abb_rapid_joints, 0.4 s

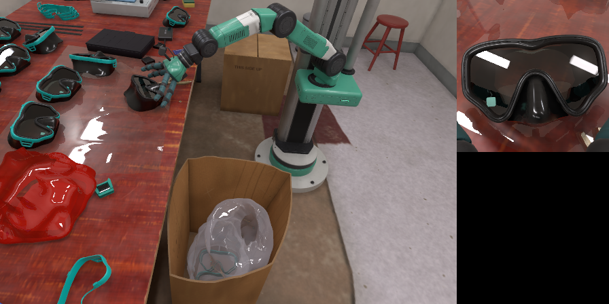R joints 62 52 54 -9 19 101, 444 -739 788, 34 -74 -58, -91 -42 0, 126, tips 18 -101 127, 18 101 129, -18 101 129, -18 -101 129. Torso joints 482. Camera 1338 -478 1373, -72 3 -70, -3 100 8
MoveAbsJ [61.6,51.9,54.3,-9.0,19.4,100.8], vmax, fine, tool0;
g_MoveTo 126.1;
Set_thumb [18.4,-100.9,127.1];
Set_index [18.4,101.5,129.1];
Set_middle [-18.4,101.5,129.1];
Set_ring [-18.4,-101.5,129.1];
Set_torso [482.2];

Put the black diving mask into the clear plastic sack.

MoveAbsJ [61.6,55.0,49.8,-9.2,20.6,100.7], vmax, fine, tool0;
Set_thumb [18.4,-100.7,126.5];
Set_index [18.4,101.9,128.4];
Set_middle [-18.4,101.9,128.4];
Set_ring [-18.4,-101.9,128.4];
